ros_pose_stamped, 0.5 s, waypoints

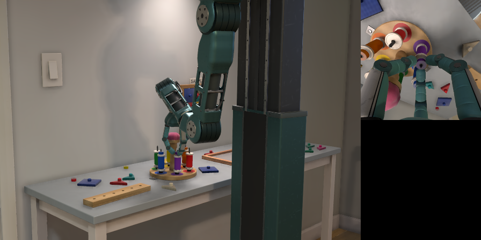R 6 -343 107, 1 -1 -100, 93 37 0, 19, tips 0 -17 152, 16 9 152, -15 9 153. Base. Camera 916 1154 481, -52 -84 -15, -85 52 1
pose: {position: {x: 0.0061, y: -0.3432, z: 0.1070}, orientation: {x: 0.562, y: 0.827, z: -0.003, w: 0.007}}
gripper: {position: 0.0191}
thumb: {thumb_x: 0.0000, thumb_y: -0.0173, thumb_z: 0.1521}
index: {index_x: 0.0164, index_y: 0.0095, index_z: 0.1523}
middle: {middle_x: -0.0150, middle_y: 0.0087, middle_z: 0.1527}
base: {forward: 0.0000, left: 0.0000, turn_left: 0.000}

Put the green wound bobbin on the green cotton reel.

pose: {position: {x: 0.0071, y: -0.3437, z: 0.1104}, orientation: {x: 0.562, y: 0.827, z: -0.003, w: 0.007}}
gripper: {position: 0.0256}
thumb: {thumb_x: 0.0000, thumb_y: -0.0213, thumb_z: 0.1521}
index: {index_x: 0.0184, index_y: 0.0105, index_z: 0.1523}
middle: {middle_x: -0.0177, middle_y: 0.0103, middle_z: 0.1527}
